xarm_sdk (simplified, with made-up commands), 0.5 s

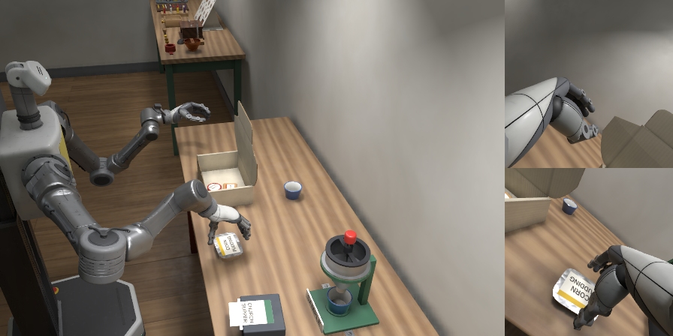R 566 -388 865, 0 0 -100, 100 -5 0, 99, tips 9 -7 134, 25 109 136, 7 109 136, -11 109 131. L 683 210 1001, 70 -70 -16, -71 -66 -23, 25, tips 15 -30 134, 25 -71 135, 7 -72 136, -11 -72 131. Base. Camera 220 -1410 1832, 33 77 -55, 92 -38 1
right.set_servo_cartesian([566.4, -388.2, 864.9, -179.9, -0.2, 87.1])
right.set_gripper_position(815)
right.move_thumb(9.2, -6.6, 133.9)
right.move_index(25.2, 109.0, 136.0)
right.move_middle(6.6, 109.1, 135.7)
right.move_ring(-11.4, 109.5, 131.3)
left.set_servo_cartesian([683.5, 209.9, 1000.8, -124.2, -73.7, -101.7])
left.set_gripper_position(208)
left.move_thumb(15.2, -29.9, 134.1)
left.move_index(24.7, -71.3, 135.5)
left.move_middle(6.6, -71.5, 135.6)
left.move_ring(-11.2, -72.2, 131.3)
base.move(0.0, 0.0, 0.0)

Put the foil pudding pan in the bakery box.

right.set_servo_cartesian([565.9, -388.0, 826.4, -179.8, -0.2, 86.6])
right.set_gripper_position(599)
right.move_thumb(11.6, 6.0, 134.1)
right.move_index(24.9, 96.9, 135.9)
right.move_middle(6.6, 95.4, 135.7)
right.move_ring(-11.4, 94.8, 131.3)
left.set_servo_cartesian([683.5, 209.8, 1000.9, -124.3, -73.8, -101.7])
left.set_gripper_position(207)
left.move_thumb(14.7, -29.9, 134.1)
left.move_index(24.7, -71.5, 135.9)
left.move_middle(6.5, -71.3, 134.9)
base.move(-0.1, -0.1, 0.0)
